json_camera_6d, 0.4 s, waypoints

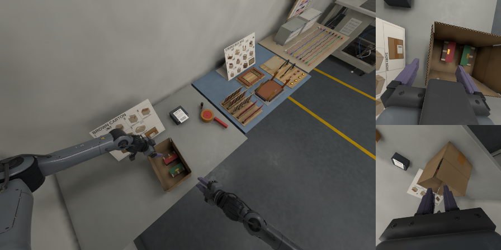R 64 303 715, -57 -15 81, -22 98 3, 26. L -196 143 834, 29 26 92, 54 75 -38, 94. Base. Head 0 63. Camera 1034, 0 -45 -89
{"right": {"position": [0.064, 0.303, 0.715], "rotation": [0.795, 0.158, 0.586, -0.218, 0.975, 0.033], "gripper": 0.026}, "left": {"position": [-0.196, 0.143, 0.834], "rotation": [0.792, -0.605, -0.081, 0.536, 0.752, -0.383], "gripper": 0.094}, "base": [0.000, 0.000, 0.000], "head": [-0.001, 1.101]}

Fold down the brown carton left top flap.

{"right": {"position": [0.024, 0.322, 0.748], "rotation": [0.878, -0.254, 0.406, 0.120, 0.937, 0.327], "gripper": 0.026}, "left": {"position": [-0.196, 0.143, 0.834], "rotation": [0.792, -0.606, -0.081, 0.536, 0.752, -0.383], "gripper": 0.094}, "base": [0.000, 0.000, 0.000], "head": [-0.001, 1.101]}
